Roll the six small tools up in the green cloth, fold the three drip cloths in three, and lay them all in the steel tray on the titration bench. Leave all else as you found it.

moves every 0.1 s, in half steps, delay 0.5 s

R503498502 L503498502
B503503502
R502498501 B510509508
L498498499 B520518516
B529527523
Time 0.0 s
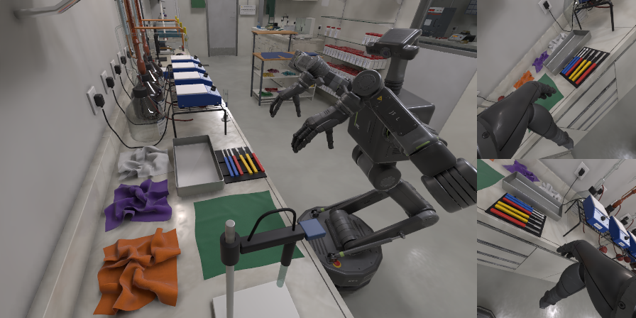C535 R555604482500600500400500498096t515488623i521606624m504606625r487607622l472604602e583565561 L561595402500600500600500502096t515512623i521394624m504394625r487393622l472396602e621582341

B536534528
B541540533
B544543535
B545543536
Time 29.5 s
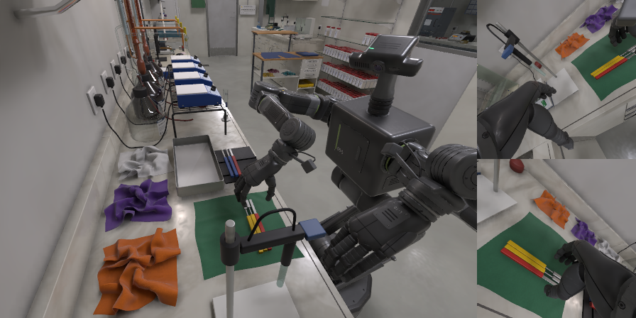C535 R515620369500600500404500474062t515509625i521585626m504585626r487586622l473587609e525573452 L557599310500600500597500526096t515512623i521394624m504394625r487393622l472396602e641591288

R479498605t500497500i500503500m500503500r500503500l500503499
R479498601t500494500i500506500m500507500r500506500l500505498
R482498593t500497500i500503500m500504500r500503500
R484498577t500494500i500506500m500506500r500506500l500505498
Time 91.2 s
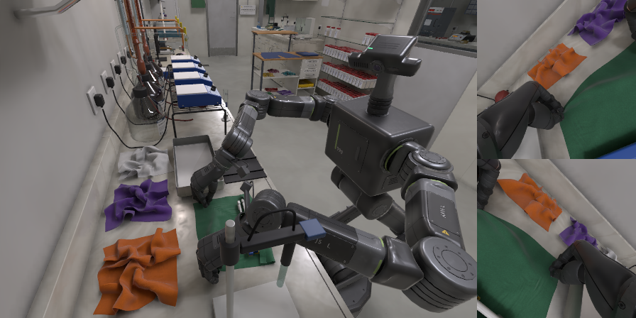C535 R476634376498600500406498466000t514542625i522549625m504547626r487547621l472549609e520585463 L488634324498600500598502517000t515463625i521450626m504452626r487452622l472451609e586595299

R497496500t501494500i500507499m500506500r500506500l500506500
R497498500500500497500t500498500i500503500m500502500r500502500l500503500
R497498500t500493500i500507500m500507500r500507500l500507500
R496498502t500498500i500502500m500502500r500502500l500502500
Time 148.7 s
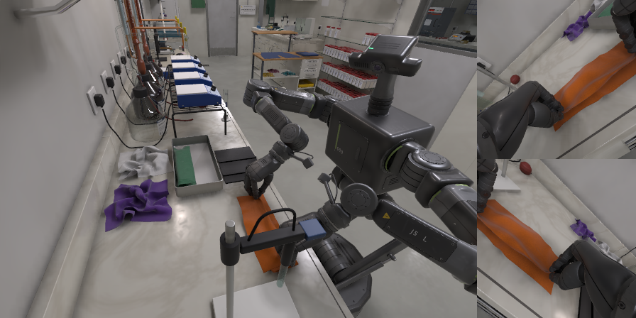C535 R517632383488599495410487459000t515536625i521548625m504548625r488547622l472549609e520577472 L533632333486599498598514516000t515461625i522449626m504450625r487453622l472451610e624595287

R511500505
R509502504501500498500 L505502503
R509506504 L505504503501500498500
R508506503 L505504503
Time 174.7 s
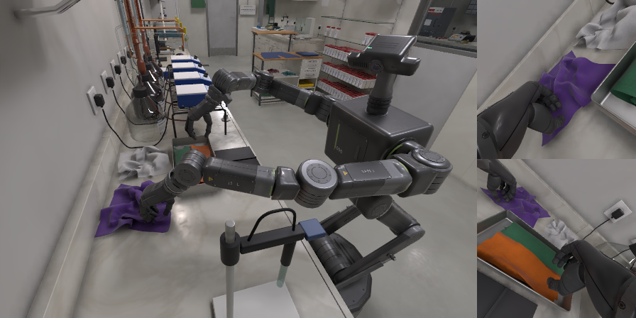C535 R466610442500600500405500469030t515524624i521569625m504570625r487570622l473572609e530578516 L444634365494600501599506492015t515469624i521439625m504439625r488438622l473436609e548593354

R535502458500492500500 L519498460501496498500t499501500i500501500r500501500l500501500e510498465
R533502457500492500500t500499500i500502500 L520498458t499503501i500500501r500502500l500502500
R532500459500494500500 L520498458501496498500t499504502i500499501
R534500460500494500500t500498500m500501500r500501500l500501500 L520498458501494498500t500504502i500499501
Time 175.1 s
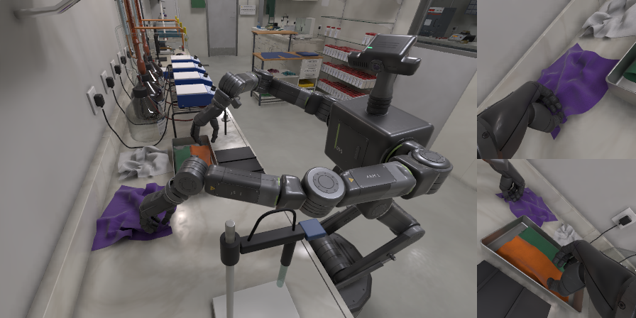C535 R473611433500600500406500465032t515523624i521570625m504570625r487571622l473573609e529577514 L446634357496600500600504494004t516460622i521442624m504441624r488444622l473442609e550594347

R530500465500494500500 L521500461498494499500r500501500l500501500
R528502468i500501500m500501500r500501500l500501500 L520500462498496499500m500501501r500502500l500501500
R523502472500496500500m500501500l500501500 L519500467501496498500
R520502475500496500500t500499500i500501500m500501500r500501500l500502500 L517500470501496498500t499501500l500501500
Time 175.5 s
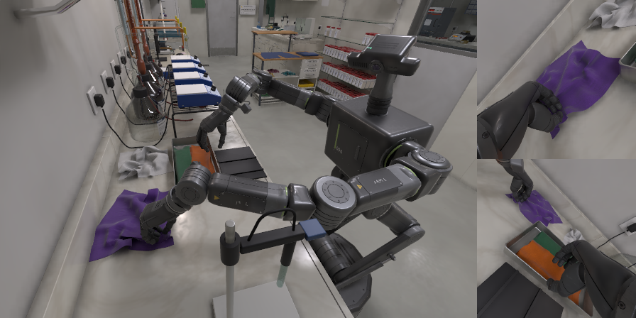C535 R480612424500600500408500460035t515522624i521572625m504572625r487573622l473575609e527576510 L450634348497600501600503496003t516461622i521443625m504442624r488445622l473443609e553594339

R516500482500496500500i500501500m500501500 L514500478l500501500
R512498487 L510502483500498500500
R509498491
L504500498
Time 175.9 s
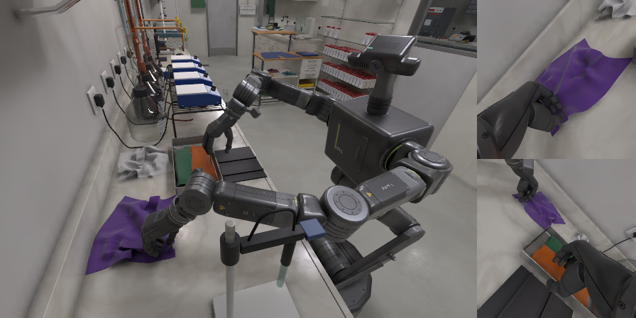C535 R487613417500600500410500457038t515521624i521573625m504573625r487574622l473575609e526576505 L454634340498600500600502500006t516463624i521442625m504443625r488447622l472445609e556595332

R502498501
hold
hold
hold
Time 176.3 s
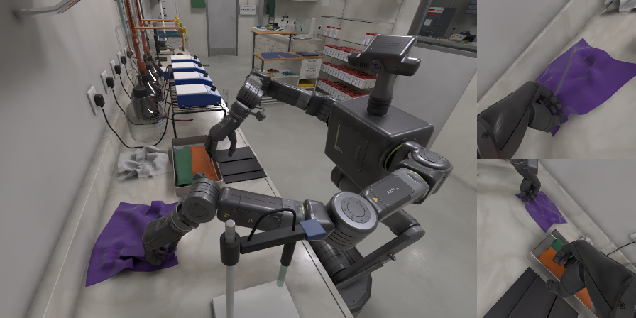C535 R489613413500600500411500455039t514520624i521574625m504574626r487574622l473577609e525575502 L456634335498600501600502502006t515463624i521443625m504444625r488448622l472446609e558595327

R502498501
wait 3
R502498501 L512500497500498500500
L523500495
L533502492498496499500
L539502491500496497500e526498464
L544502490501496498500
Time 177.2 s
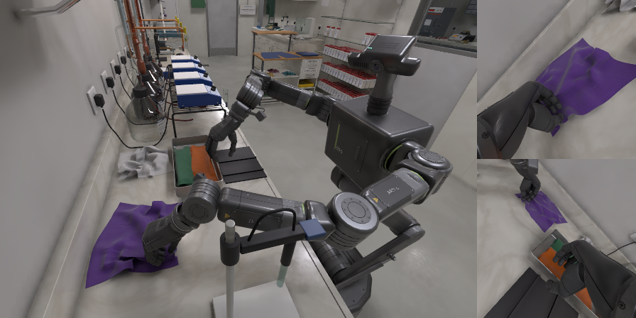C535 R489613413500600500411500455039t514520624i521574625m504574626r487574622l473577609e525575502 L456634335498600500600502502006t515463624i521442625m504444625r488448622l472446609e559595327

L549502491501496498500
L551502490501496498500
L551502490501496498500
L552502493501496498500
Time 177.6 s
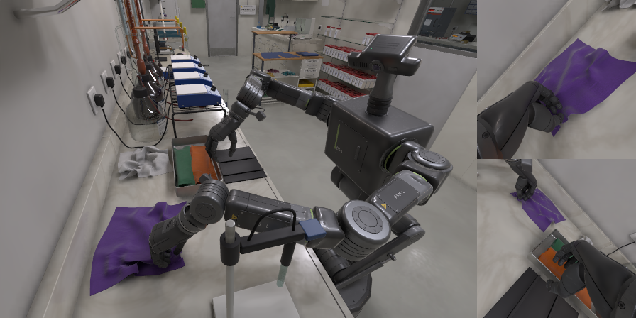C535 R489613413500600500411500455039t514520624i521574625m504574626r487574622l473577609e525575502 L461634333498600500600502504006t515463624i521442625m504444625r488448622l472446609e562596322

L550502496
L550502499500498497500
L552502500
L556502501501498498500e541496470
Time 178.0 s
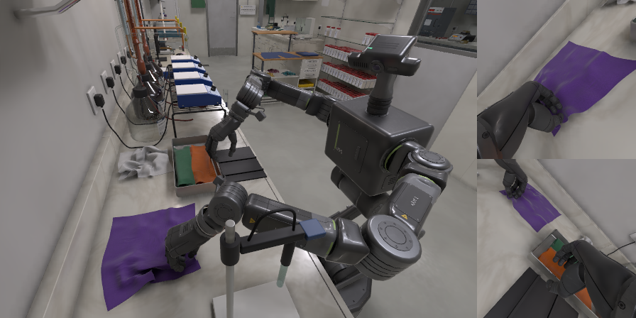C535 R489613413500600500411500455039t514520624i521574625m504574626r487574622l473577609e525575502 L469634331499600500600501507006t515463624i521442625m504444625r488448622l472446609e570596312

L558500502
L559500503
L558502505
L554500507
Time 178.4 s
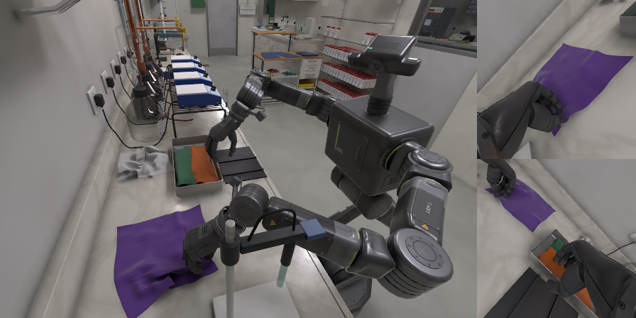C535 R489613413500600500411500455039t514520624i521574625m504574626r487574622l473577609e525575502 L480634330499600500600501509006t515463624i521442625m504444625r488448622l472446609e578597305

L547500507500498497500
L538500505
L531502505
hold
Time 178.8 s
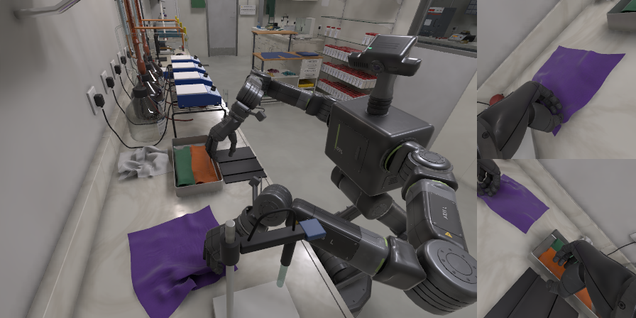C535 R489613413500600500411500455039t514520624i521574625m504574626r487574622l473577609e525575502 L492634330499600500599501510006t515463624i521442625m504444625r488448622l472446609e588596298

L508500503
hold
hold
R501498488500498500500t501500500m500499500r500499500l500498500 L503488500
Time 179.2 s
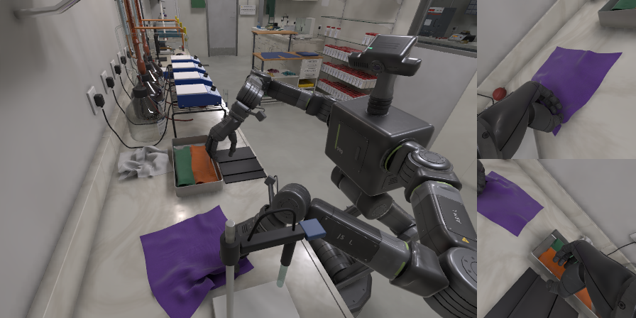C535 R489613413500600500411500455039t514520624i521574625m504574626r487574622l473577609e525575502 L503634331500600500599500511006t515464624i521442625m504444625r488448622l472446609e595596295

R500500476500494500500t501505500i500498500m500498500r500498500l500497500 L504476498
R498502464500492500500t500502500l500498500 L505470493t500503501i500497500m500496500r500491500l500494500
R498502454500492500500t500503500i500499500r500497500l500497500 L509472491t500504501i500496500m500495500l499491500
R497502449500492500500t500506499i500497500m500497499 L510480490i500497500r500492500
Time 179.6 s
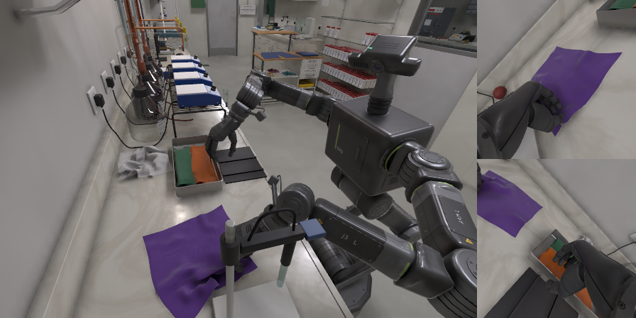C535 R489613413500600500411500455039t514520624i521574625m504574626r487574622l473577609e525575502 L504634331500600500599500511006t515464624i521442625m504444625r488448622l472446609e596596294

R497502449499492502500t500499500i499500500m500499500e493494455 L511488488l500495500
R498506444499492502500t500503500i500498500m500498500l500499500 L510492485l501498500
R499508440499490502500t500499500r500499500l500498500 L513494485
R499514436500490500500t500502500i500499500 L514496483
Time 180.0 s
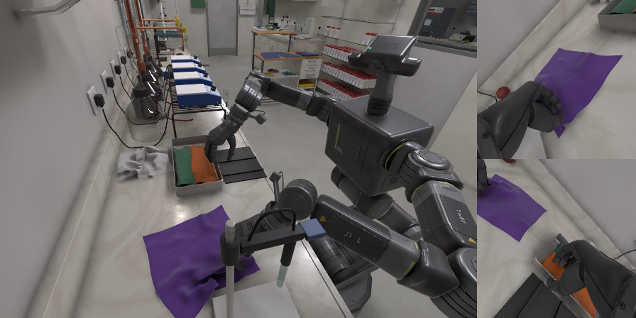C535 R489614407501600501413501451035t515523624i521573625m504572626r487573622l473575609e523576498 L505630330500600500599500511009t515465624i521441625m504441625r488443622l472443609e597595294

R500516428497490500500t500506499i500497500m500498500r500498500 L512494484499500502500
R501518427497490500500t500499500i500501500m500499500 L509496487
R500520428499490502500t500503500i500498500m500498500r500498500l500499500 L509496491
R501522434499490502500t500498501
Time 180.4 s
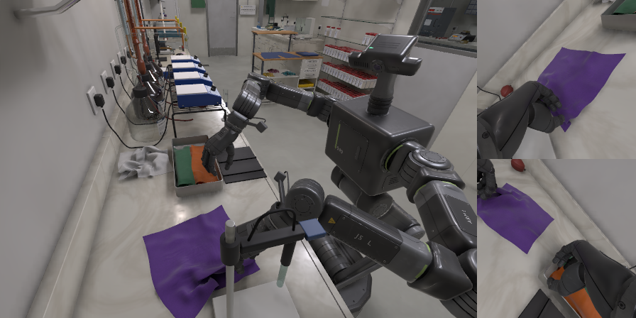C535 R488615394500600501416501445031t515525624i521571625m504570625r487571622l473572609e522575487 L507627326500600500599500511014t515467625i521439625m504438625r488438622l472436609e600594293

R501522444499492502500t500501500i500499500r500499500l500498500
R500522458499496502500t500506499i500497500m500498500r500499500
R501522471499496502500t500499500i500501500m499500500 L503498502
R500524486t500503500i500498500m500499500
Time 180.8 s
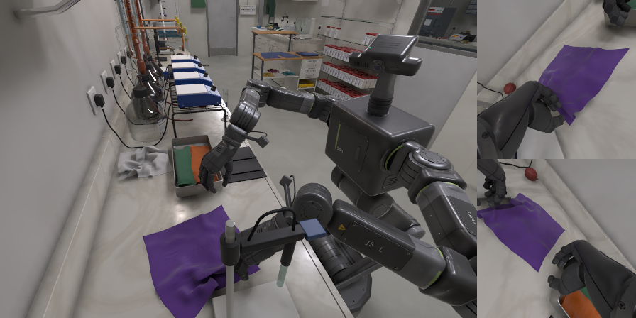C535 R488619378500600500421500439027t515527624i521570625m504569625r487569622l473571609e520577473 L509627323500600500599500511014t515467625i521439625m504438625r488438622l473436609e603594292

R501526496t500497501
R501526498
R501526498 L500498503
R501522498
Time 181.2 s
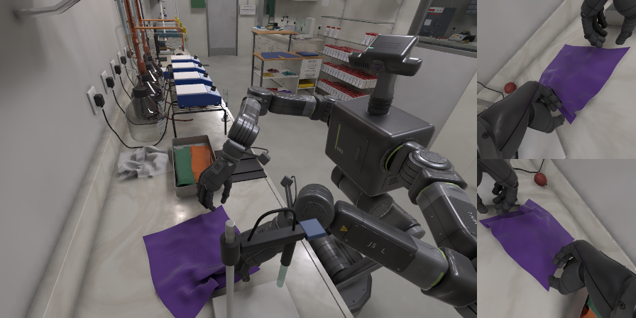C535 R487625366500600500424500435022t515530624i521567625m504567625r487567622l473569609e521581461 L510627322500600500599500511014t515467625i521439625m504438625r488438622l473436609e604594291

R502516501
R500508503
hold
R502502504t500499500
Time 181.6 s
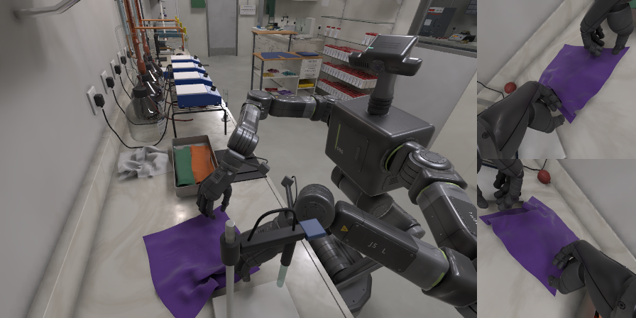C535 R487631364499600500425500434023t515528624i521566625m504566625r487567622l473569609e521584459 L510627322500600500599500511014t515467625i521439625m504438625r488438622l473436609e604594291

hold
hold
hold
Rt500498500 L499496504
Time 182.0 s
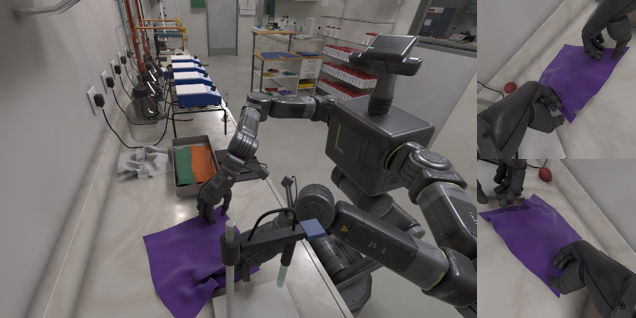C535 R487634364499600500425499434023t515528624i521566625m504566625r487567622l473569609e521586458 L510627322500600500599500511014t515467625i521439625m504438625r488438622l473436609e604594291

L500496507
hold
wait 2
Rt500498501 L500504503499500504500
L499512504500500507500
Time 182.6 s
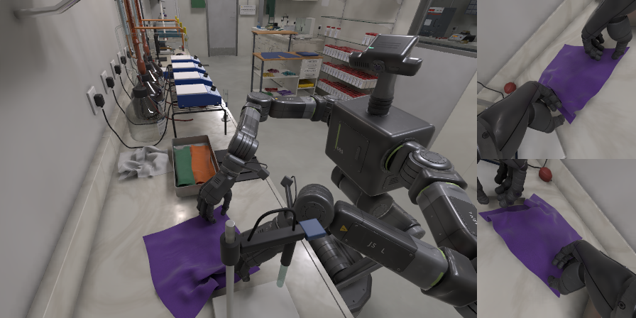C535 R487634364499600500425499434023t515528624i521566625m504566625r487567622l473569609e521586458 L509627323500600500599500511014t515467625i521439625m504438625r488438622l473436609e604594291

L500520507500498510500
L499522509499498512500
L500520507499498512500e512504497
Rt500497501 L501514506499498509500
L501506506498500506500
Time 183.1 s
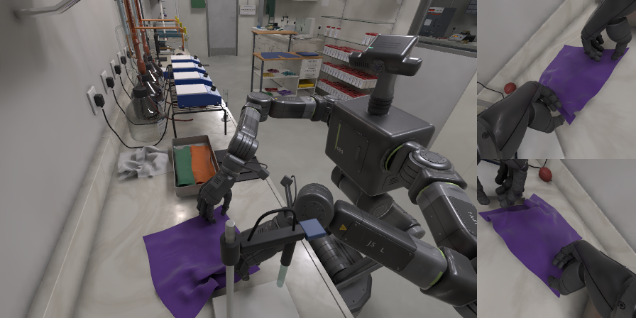C535 R487634364499600500425499434023t515528624i521566625m504566625r487567622l473569609e521586458 L509628323498600500599502511014t515467625i521439625m504438625r488438622l473436609e604595291

hold
L500500503500500500500
hold
R501502506t500497500
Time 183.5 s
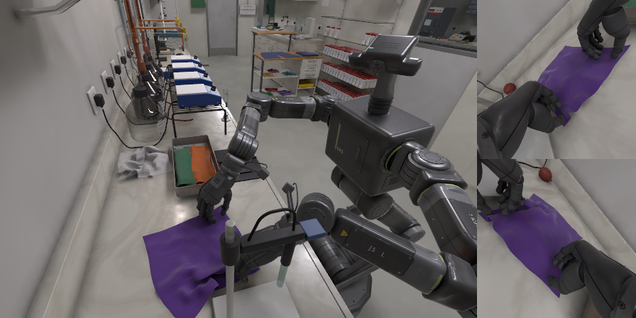C535 R487634364499600500425499434023t515528624i521566625m504566625r487567622l473569609e521586458 L509633324491600499599509512014t515467625i521439625m504438625r488438622l473436609e607597290

R502502514500504500500
R504502522500510500500 L503500502
R506502529500512500500 Lt501501500
R509502536500514500500 L503500502
R511502540500514500500 L505500503
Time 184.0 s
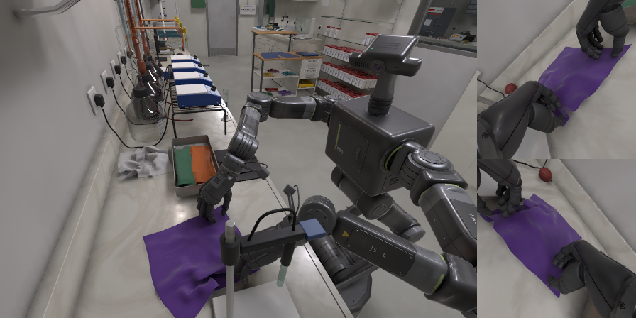C535 R487634364499600500425499434024t515527625i521566625m504566625r487567622l473569609e521586458 L509633324488599499598512513014t515467624i521439625m504438625r488438622l473436609e608597290

R513502537500514500500 L508500503
R515502530500512500500 L508498503
R518502523500510500500 L508498503t500503500
R523502516 L510500503
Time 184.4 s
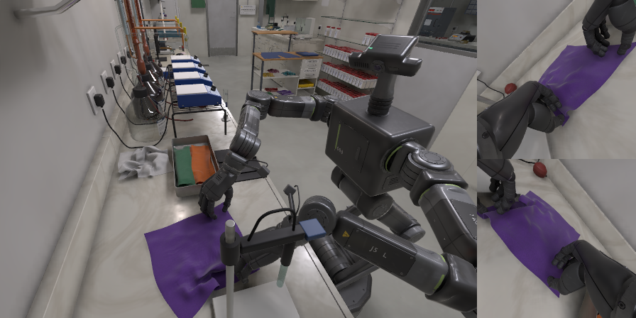C535 R488634368499600500420499439024t515527624i521566625m504566625r487567622l473569609e521585461 L509633324488599499598512513013t515467624i521439625m504438625r488438622l473436609e608597290

R526502511503504500500 L515500503
R532502511 L521498505t500503501
R535502510500504500500 L525498506
R537502510 L531498505
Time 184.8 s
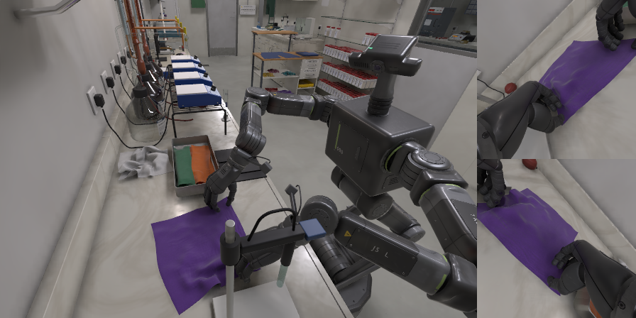C535 R491634374499600499415499447024t516527624i521566625m504566625r487567622l473569609e520584467 L510633325488599499599512512013t515467624i521439625m504438625r488438622l473436609e609597290

R540502509500502500500 L533500506501500498500
R540502509500502500500 L534500507
R539502508 L536500508t500503501
R539502508501502498500 L537498507498500499500
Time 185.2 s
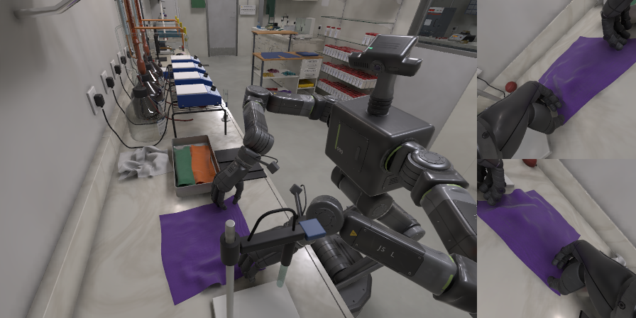C535 R496634376499600500413499450024t515527624i521566625m504566625r487567622l473569609e520583469 L513633325488599499598512513014t515468624i521439625m504438625r488438622l473436609e611597289

R539502508 L537498507
R535502506500502500500 L534500507501500498500
R531502505t500498501 L530500507501500498500
R525502506 L525500506t499502501
